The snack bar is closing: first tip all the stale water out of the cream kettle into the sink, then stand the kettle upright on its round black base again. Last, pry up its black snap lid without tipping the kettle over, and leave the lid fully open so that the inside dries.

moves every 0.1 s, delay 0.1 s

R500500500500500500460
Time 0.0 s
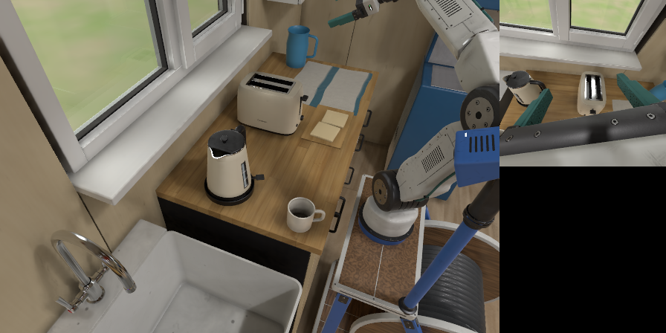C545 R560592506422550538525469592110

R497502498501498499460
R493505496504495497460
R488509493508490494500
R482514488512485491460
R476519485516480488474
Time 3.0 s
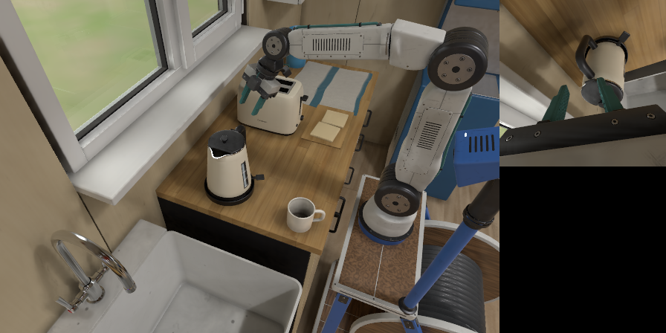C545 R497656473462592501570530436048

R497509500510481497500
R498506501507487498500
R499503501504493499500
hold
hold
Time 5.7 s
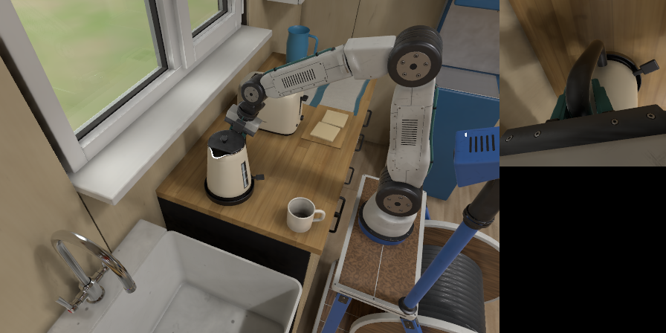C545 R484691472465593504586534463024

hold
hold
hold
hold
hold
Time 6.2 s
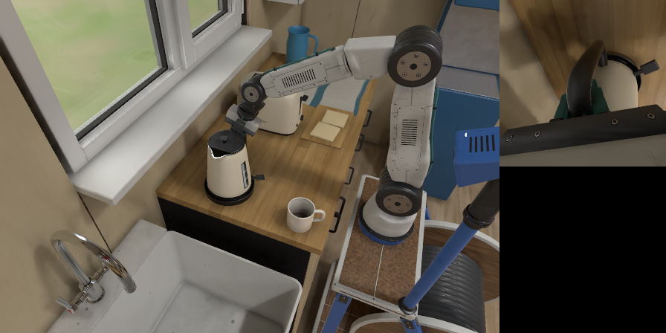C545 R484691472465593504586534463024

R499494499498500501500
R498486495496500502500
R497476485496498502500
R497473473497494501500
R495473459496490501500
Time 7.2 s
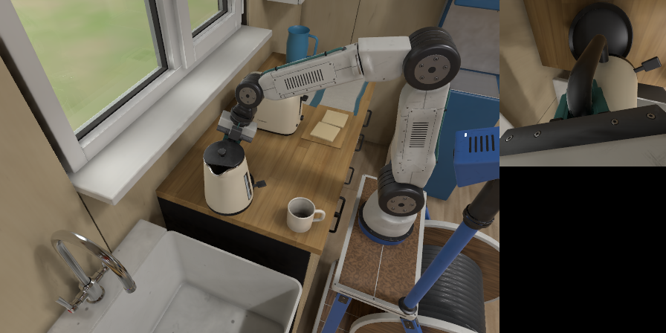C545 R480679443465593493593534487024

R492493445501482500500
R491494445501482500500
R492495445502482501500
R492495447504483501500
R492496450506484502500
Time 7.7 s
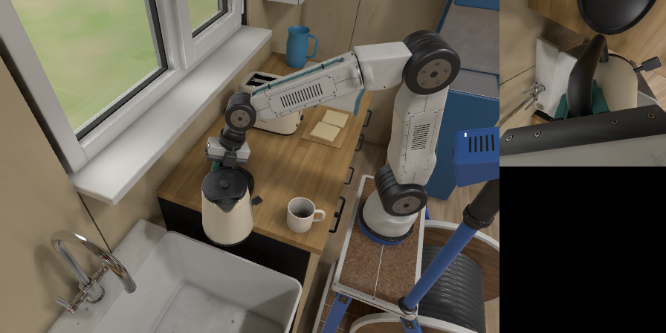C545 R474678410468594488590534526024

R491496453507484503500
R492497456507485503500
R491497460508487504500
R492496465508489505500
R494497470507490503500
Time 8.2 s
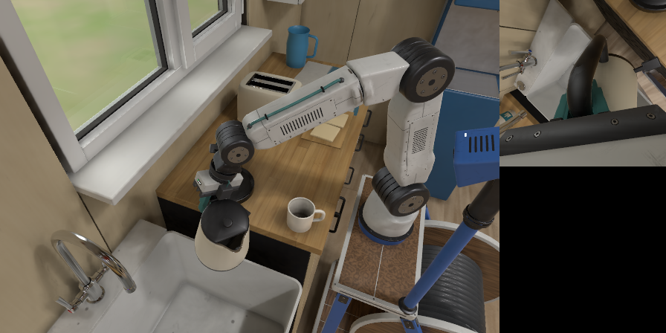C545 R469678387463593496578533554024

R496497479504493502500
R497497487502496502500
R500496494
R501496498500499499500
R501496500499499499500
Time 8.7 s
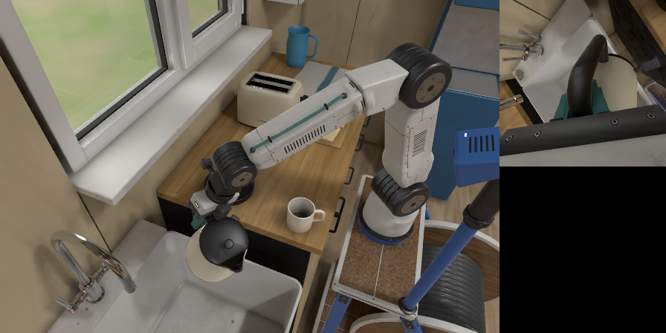C545 R466679377458591500569532565024

hold
R502496500
R502496500499500498500
hold
R500496499500500500500
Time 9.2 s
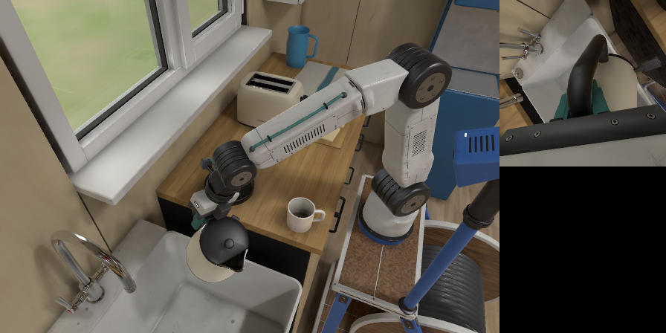C545 R466679377459591499568531566024

R499496498502500502500
R498496496505500503500
R496496494507500506500
R494495492509500508500
R494495492511500510500
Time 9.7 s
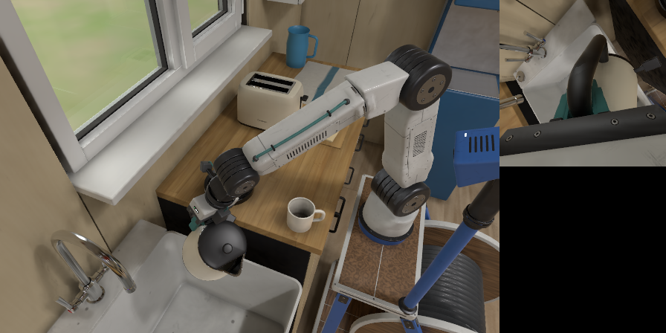C545 R464678375451587508566531569024

R493494490512501512500
R494494490512501512500
R494494491512501512500
R495493493512501513500
R496493494512501514500
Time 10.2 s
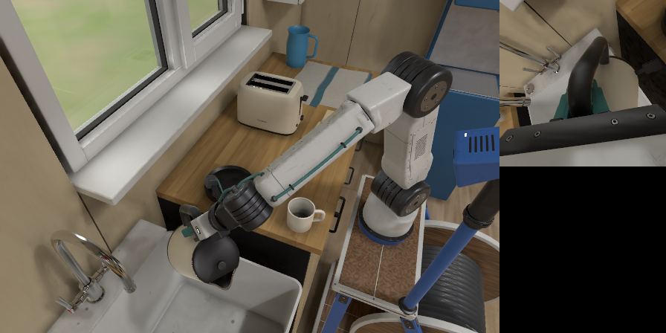C545 R460677371434571526561529574024

R497493494513501514500
R497493494512501514500
R497493495511501513500
R499493495510501511500
R500493495510501510500
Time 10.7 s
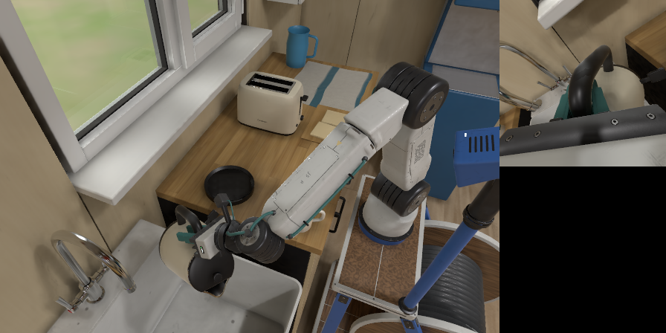C545 R457674368420544541555527579024

R501494495510501510500
R501493496510501510500
R502493495509500510500
R502492495509500511500
R502493496509501510500
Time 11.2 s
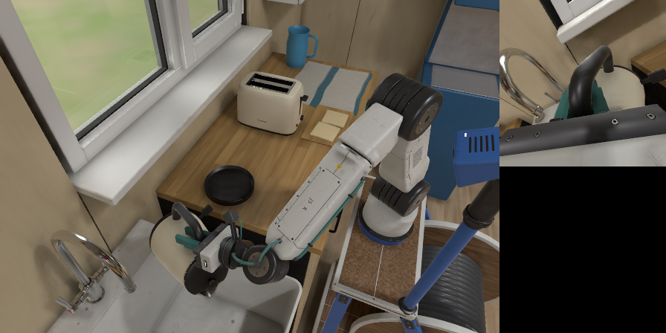C545 R457672365414520547551524583024

R502493496509501510500
R503492495510501512500
R503493495510500512500
R503492495509500511500
R504492496509500510500
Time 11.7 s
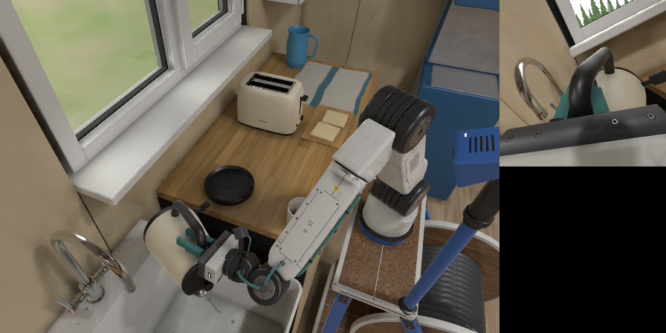C545 R458669362413496549548520585024

R504493495510500510500
R504493495509500510500
R504493495509500510500
R505492495509500511500
R505493495509500511500
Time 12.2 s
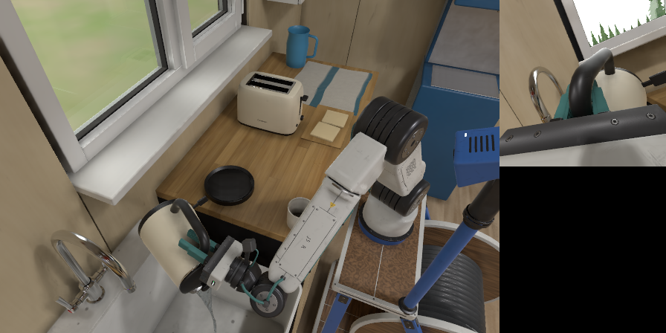C545 R460667359416474547545516588024

R506493495510500510500
R505494496509500508500
R504495496507500506500
R502496498505500504500
hold
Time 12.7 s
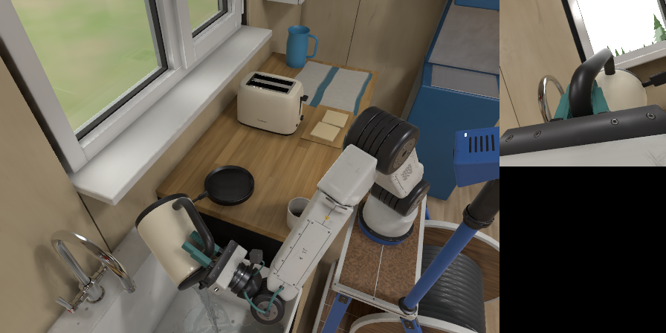C545 R463664357421457543543510590024

hold
R500497500503500503500
hold
hold
hold
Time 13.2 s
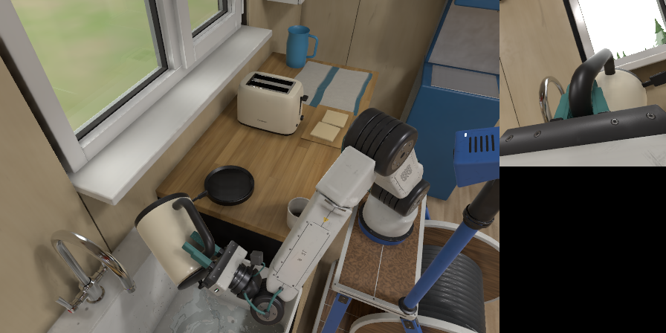C545 R463664356421455542542509590024

hold
hold
hold
hold
hold
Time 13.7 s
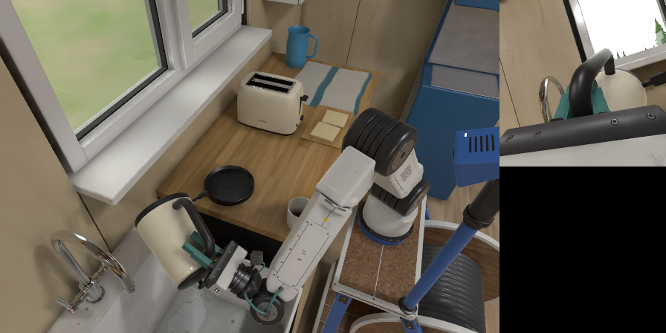C545 R463664356421455542542510590024

hold
hold
hold
hold
R501497500
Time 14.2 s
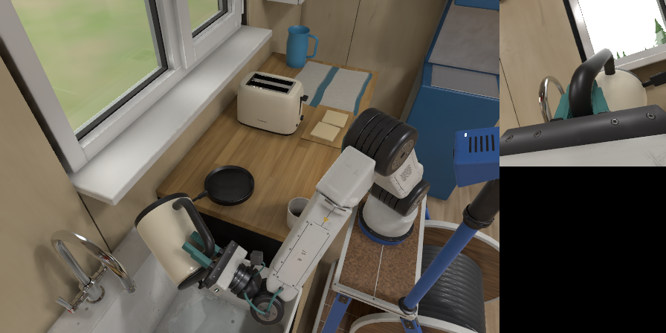C545 R463664356421455542542510590024

hold
hold
hold
hold
R499497501501500500500
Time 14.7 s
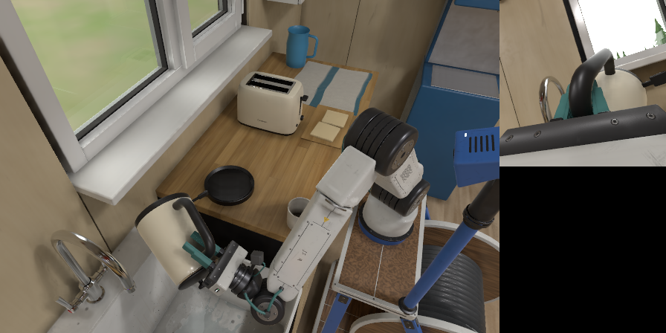C545 R463664356421455542542509590024

R498498503498500498500
R497500505495500496500
R495502506494501493500
R495502507492501489500
R495502508491501487500
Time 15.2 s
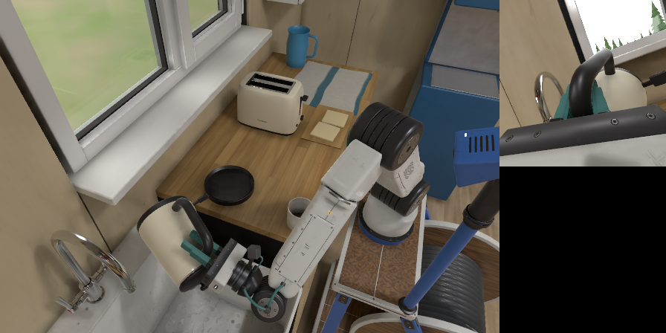C545 R462666358417468547544514588024

R495503509490500487500
R496504510490500487500
R498504510490501487500
R498504510490501486500
R499504510489500486500
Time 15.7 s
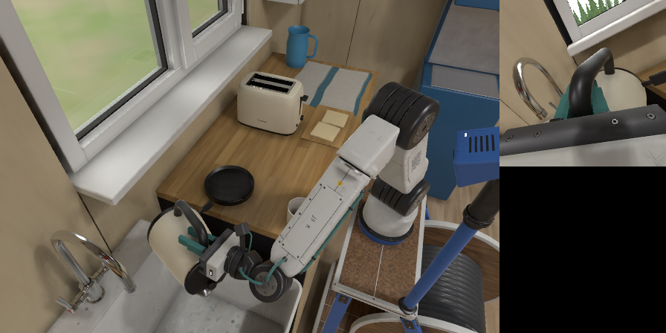C545 R459669363414506551551521583024

R501503510489500487500
R502504509489500487500
R502504509489500487500
R503503509488499487500
R504502509487499487500
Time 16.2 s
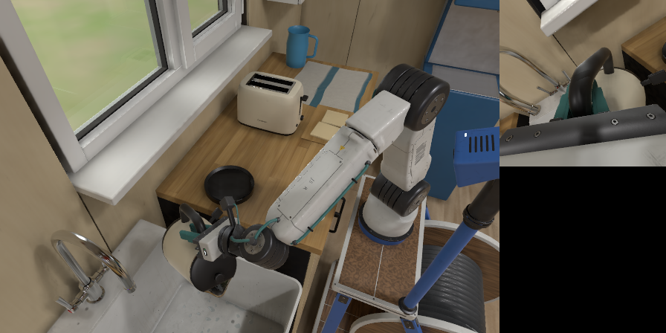C545 R460673368422544544558526577024

R505501508487500487500
R506502507488500486500
R507502507487500487500
R508502507486501487500
R509501508486501487500
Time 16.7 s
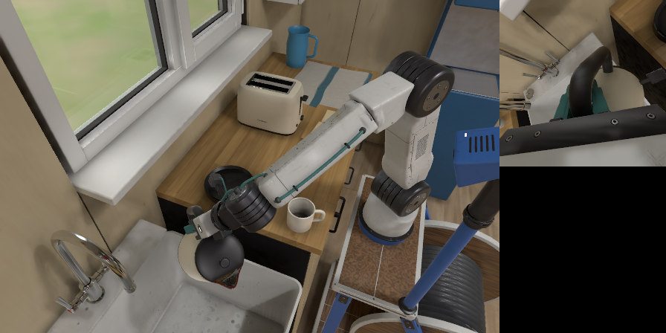C545 R462676373438574527565529570024

R509500509485502488500
R510499513484504489500
R511499518484506490500
R511498528484508491500
R511498537485511493500
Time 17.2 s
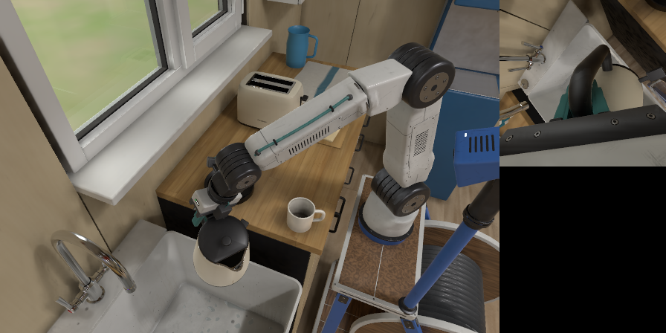C545 R467677379457590504576534556024

R512497545486512495500
R512497549486512495500
R512496551487513496500
R511497551489513498500
R510497552491513499500
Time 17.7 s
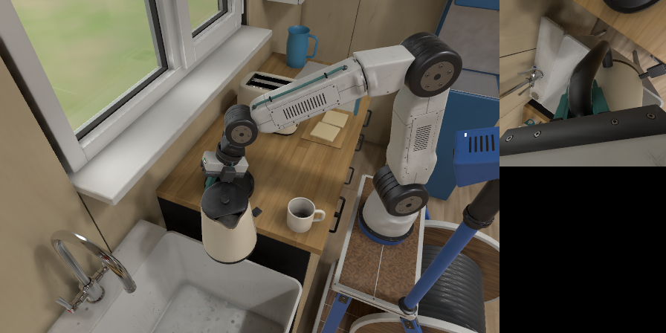C545 R473677404464593487588538527024

R509498552493514499500
R510498551493514499500
R509499552494514499500
R509500553495514500500
R509501553495514500500
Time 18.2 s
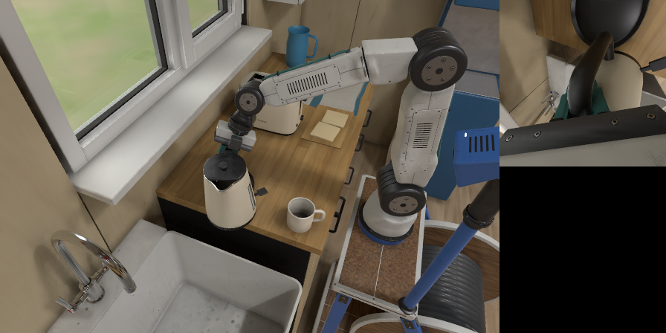C545 R478677433461591485592539498024

R508502553496514500500
R507503552498514500500
R506504546498513500500
R504505539498511500500
R502504528499508500500
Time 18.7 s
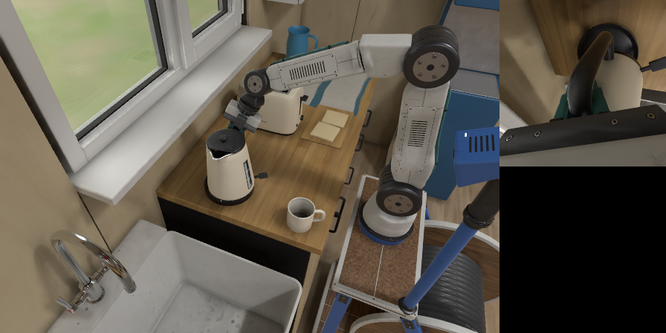C545 R482680462457590492587540472024

R502502518499505500500
R501499508
hold
R500497499498500500500
R500498499497500500500
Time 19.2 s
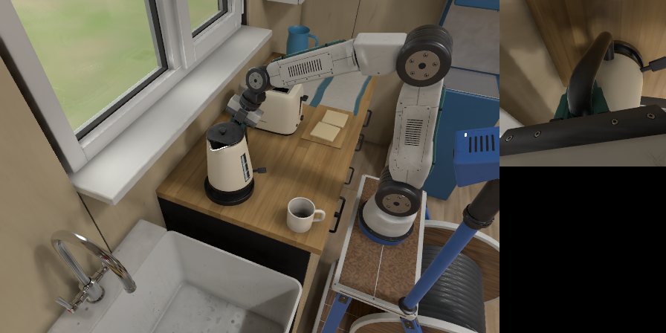C545 R483682471456590497585540465024

R501497499497500500500
R501497499497500499500
hold
hold
R501497499498500501500
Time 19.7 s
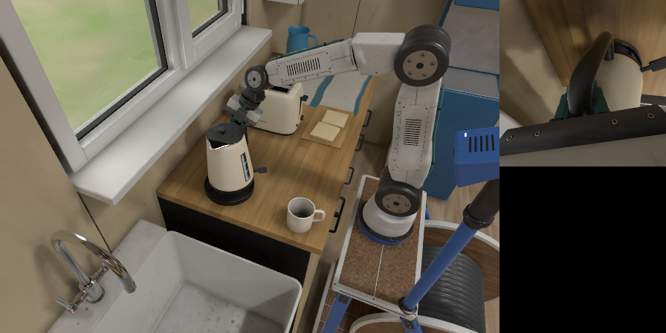C545 R483682471458590494585538464024

R501497499497500500500
R500500500498500501500
R499504501499499503500
R500507502500498504500
R499508502500498504500
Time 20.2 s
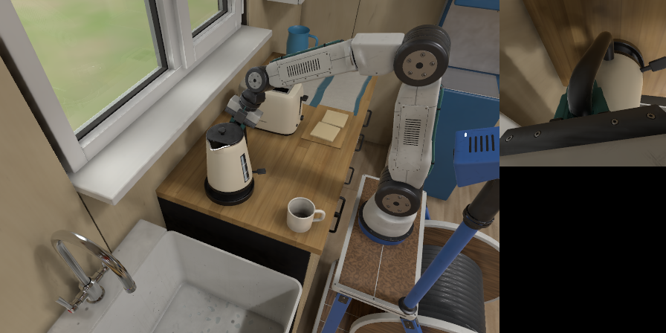C545 R483683471455589494585540464024

R499508501499498503500
R501507500
R501505500
R501505499
R501506500501501499522
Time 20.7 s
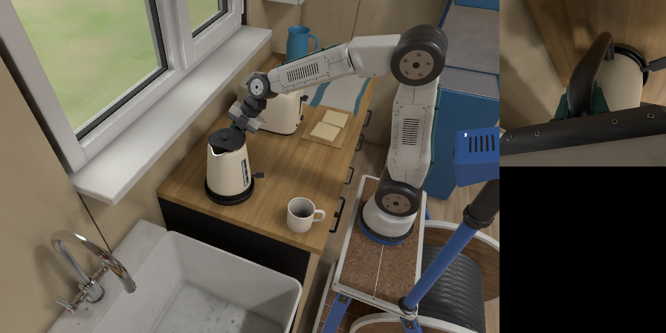C545 R482689472452587494584544467024

R501503501504502498500
R501503501503502498500
hold
hold
hold
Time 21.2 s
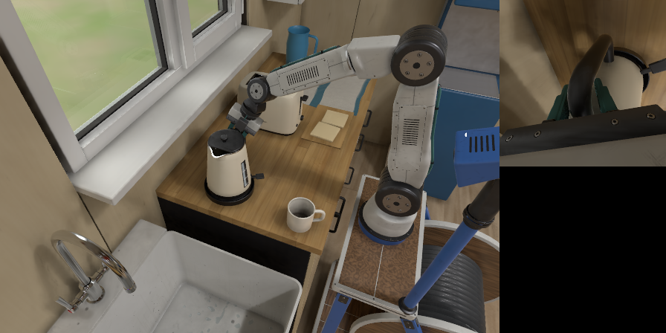C545 R482690473453588499584544467046

hold
hold
hold
hold
R503494500
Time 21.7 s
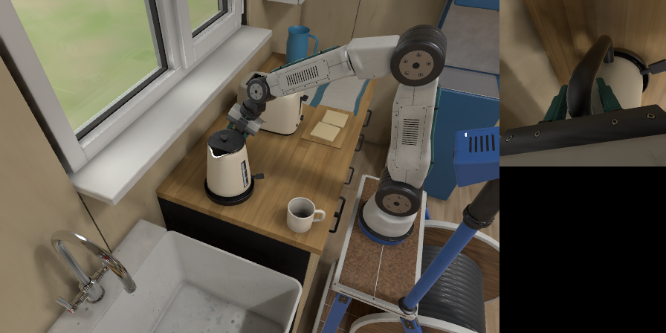C545 R482690473454589499584544467046

R507487501
R512478501
R516470501500500500496
R520462501
R519459498498500498500
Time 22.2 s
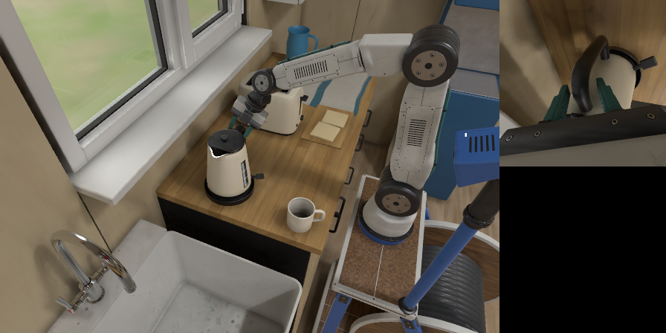C545 R487681473453588499584544467046

R507463486494500493500
R493471474491500489500
R483482466490500489500
R478491464492500491500
R478497468493500493500
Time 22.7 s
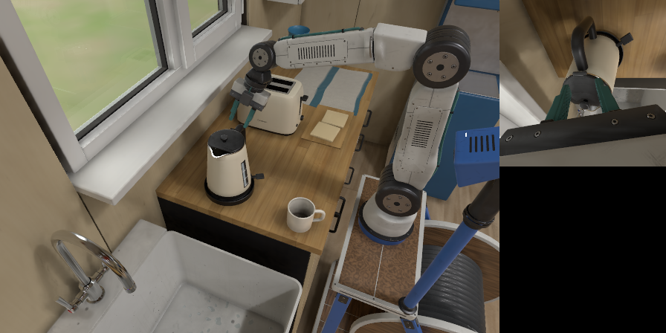C545 R487663461467594488589526462042

R483500474494500495500
R488506483497500497500
R492511490499500499500
R495513495499500500500
R496511497
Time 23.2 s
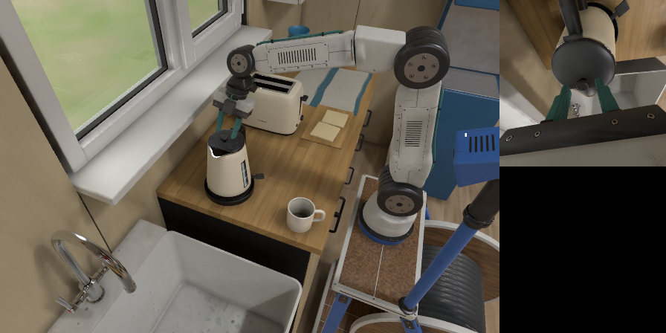C545 R480665451474595482590518461042

R498507499
hold
hold
R500500500
hold
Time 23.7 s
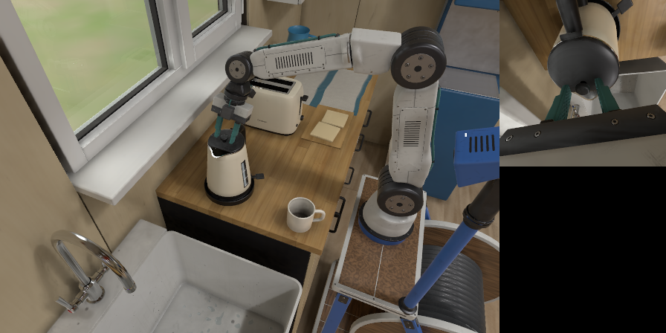C545 R479668450473595481590518461042

hold
hold
R500501500
hold
hold
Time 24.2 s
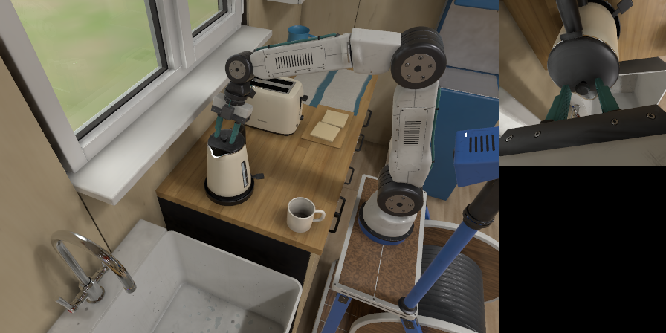C545 R479669450473595481590518461042

hold
R500499500500500500478
hold
R500500500
hold
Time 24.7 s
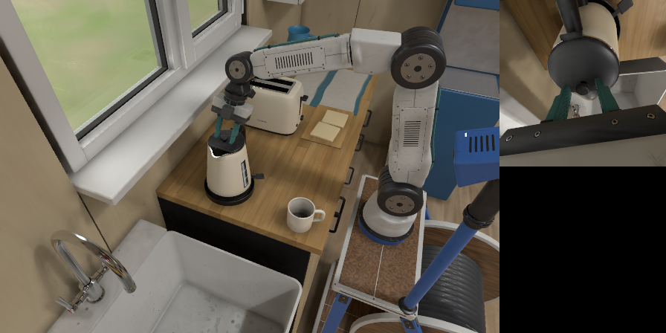C545 R479668450473595481590518461042

hold
hold
R500500500499500500500
R500499500
R500498500498500501500
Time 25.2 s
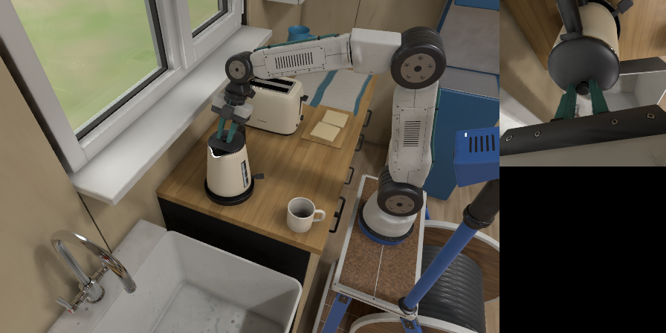C545 R479668450473594481590518461023

R500498501497500501500
R500497501497500501500
R500497500498500501500
R501496500498500501500
R501498501498500501500
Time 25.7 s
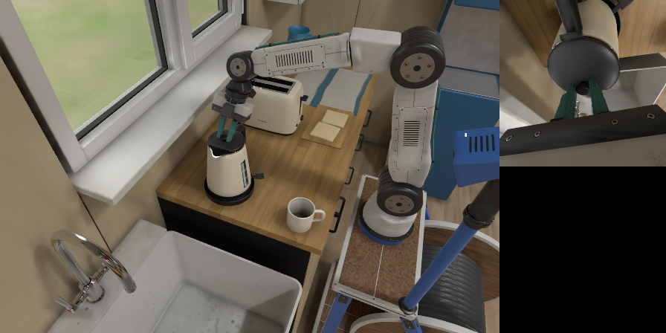C545 R479667450471593477590518460023

R501497502497500501500
R501496502
R501496502499501500500
hold
hold
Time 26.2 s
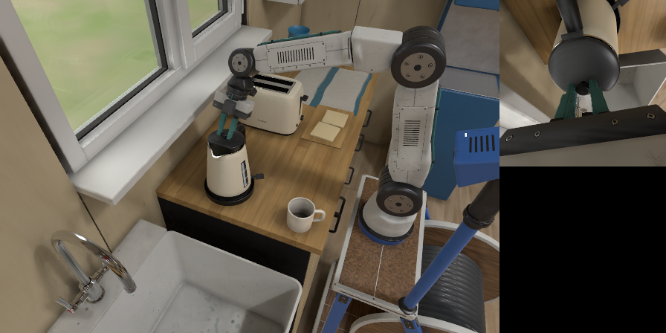C545 R479666451470592473589518459023

hold
R502496502498500501500
R503491505495501502500
R504487509493502502500
R505485511492502503500
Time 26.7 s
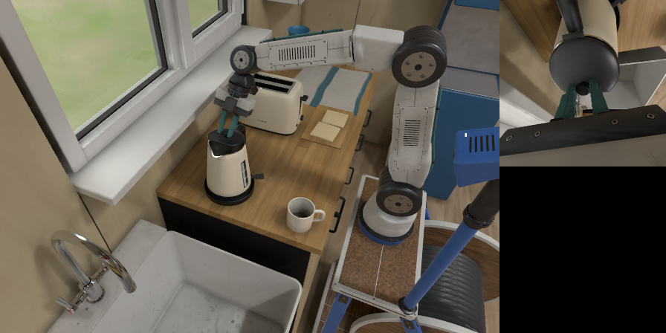C545 R479664452468590470589518457023

R506485514491502503500
R507487516491502503500
R508490517491502503500
R508492517491502503500
R508495518491502502500
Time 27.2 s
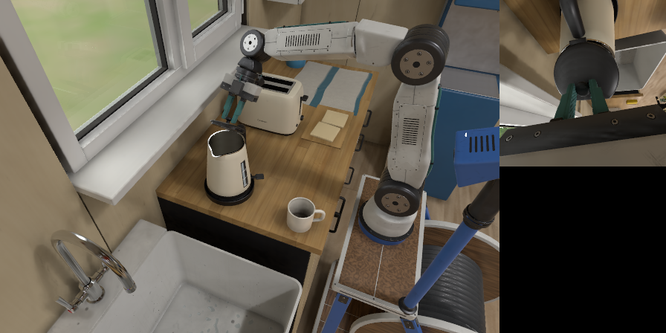C545 R483656459461581457586515451023

R508497517491502502500
R506499514493502502500
R504501510495501501500
R503501508496501500500
R503501507497501500523
